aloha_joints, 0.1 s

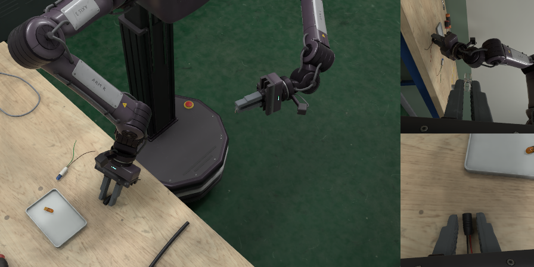R joints -46 108 -1 116 -57 -42 26, 317 -540 16, 12 -60 -79, -98 -20 0, 24. L joints 54 23 -71 79 -43 46 -64, 434 -143 171, -35 -93 -4, -16 2 99, 9. Torso joints 768. Camera 854 -784 1142, -37 42 -83, 72 69 3
[0.939, 0.394, -1.242, 1.373, -0.742, 0.801, -1.122, 0.08, -0.799, 1.889, -0.009, 2.023, -0.996, -0.739, 0.452, 0.22, 0.768]

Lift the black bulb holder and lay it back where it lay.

[0.939, 0.394, -1.242, 1.373, -0.742, 0.801, -1.122, 0.05, -0.789, 1.888, -0.019, 2.022, -0.993, -0.737, 0.447, 0.22, 0.768]
